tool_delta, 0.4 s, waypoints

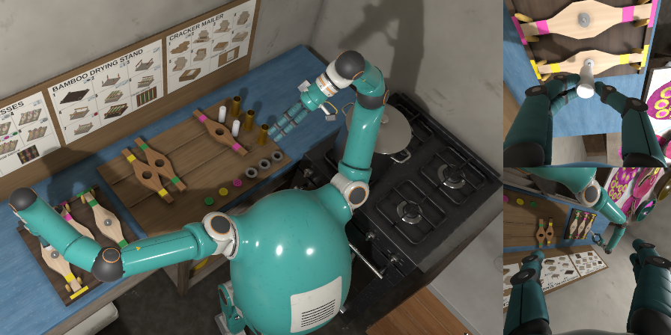R 206 964 774, -61 75 -26, -27 -51 -81, 126, tips 0 -75 146, 12 74 147, -12 74 147. L -462 1429 621, 1 100 -1, 50 -1 -86, 18, tips 0 18 145, 12 -18 146, -12 -18 146. Base. Camera 1600, 11 83 54, 99 -13 0

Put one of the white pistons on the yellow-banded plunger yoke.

Ri500500500m500500500 L501505518502500500485t500489496i500510496m500508497 B500500500
